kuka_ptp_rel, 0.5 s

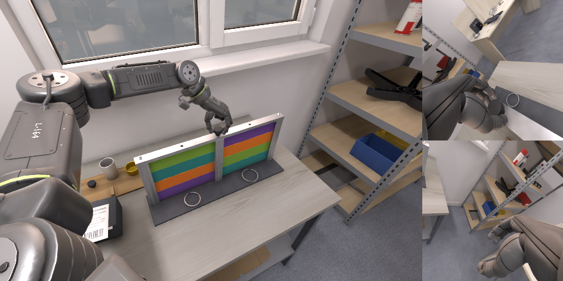R joints 105 76 -85 112 82 -75 32, 503 -332 392, 0 0 -100, 100 10 0, 40, tips 13 12 105, 20 66 105, 5 65 105, -8 34 55, -18 33 50. L joints 101 63 -108 82 123 -56 -50, 560 323 258, -1 1 -100, -54 84 1, 26, tips 17 -20 104, 21 -60 105, 3 -59 106, -8 -36 47, -18 -35 42. Torso joints 741. Base. Head 34 41. Camera 123 48 668, 62 42 -66, 57 -82 0

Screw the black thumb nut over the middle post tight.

R: PTP_REL {A1 0.00, A2 -0.07, A3 0.00, A4 -0.10, A5 0.01, A6 -0.01, A7 -0.03}
R: GRIP(40.7)
L: PTP_REL {A1 1.39, A2 0.94, A3 -1.27, A4 2.95, A5 -5.50, A6 2.68, A7 10.05}
L: GRIP(32.7)
L: SET_thumb({thumb_x -4.5, thumb_y 2.5, thumb_z 0.0})
L: SET_index({index_x -1.1, index_y 0.3, index_z 0.0})
L: SET_middle({middle_x 2.1, middle_y -3.4, middle_z 0.1})
L: SET_ring({ring_x 0.2, ring_y 1.4, ring_z 5.7})
L: SET_little({little_x -0.5, little_y 1.5, little_z 4.8})
